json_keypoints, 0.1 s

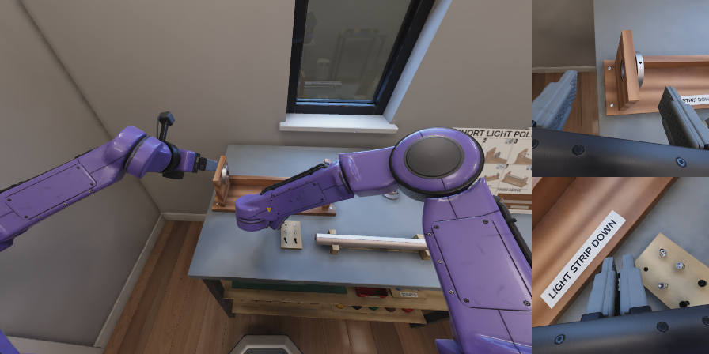R 499 -47 64, 50 -38 -77, -68 -73 -8, 8. L 551 198 243, 69 -18 -70, -26 -97 0, 90. Base. Head 0 45. Camera 131 1 605, 71 0 -71, 0 -100 0
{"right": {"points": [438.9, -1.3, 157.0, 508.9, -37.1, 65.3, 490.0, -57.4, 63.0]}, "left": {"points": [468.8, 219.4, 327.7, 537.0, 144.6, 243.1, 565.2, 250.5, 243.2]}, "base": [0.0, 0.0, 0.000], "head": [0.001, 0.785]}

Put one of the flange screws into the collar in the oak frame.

{"right": {"points": [469.8, -10.0, 174.3, 539.6, -18.8, 76.6, 527.0, -33.3, 71.0]}, "left": {"points": [469.3, 218.8, 327.6, 537.5, 144.1, 242.9, 565.6, 250.0, 243.0]}, "base": [0.2, 0.0, 0.000]}
